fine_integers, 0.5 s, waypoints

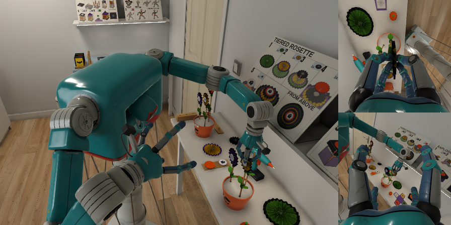R 350 -295 576, 25 96 -7, 89 -26 -37, 126, tips 0 -73 123, 72 0 123, 0 72 123, -72 0 123. L 542 36 319, -3 -2 -100, -17 -99 3, 11, tips 0 12 123, 13 0 122, 0 -13 123, -13 0 122. Base. Camera 518 -724 953, -32 79 -52, 93 38 1
35048,-29534,57635,-15721,-7939,-10899,12610,0,-7258,12321,7237,0,12328,0,7237,12328,-7238,0,12328,54187,3636,31925,31045,-2643,-360,1099,0,1163,12284,1343,0,12243,0,-1276,12252,-1260,0,12249,0,0,0

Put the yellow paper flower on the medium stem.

35054,-29516,57638,-15718,-7946,-10905,12610,0,-7253,12323,7235,0,12329,0,7235,12329,-7235,0,12329,54438,3816,30941,30258,-2577,-1629,0,0,370,11886,345,200,11746,100,-193,11670,-359,200,11852,-5,1,0
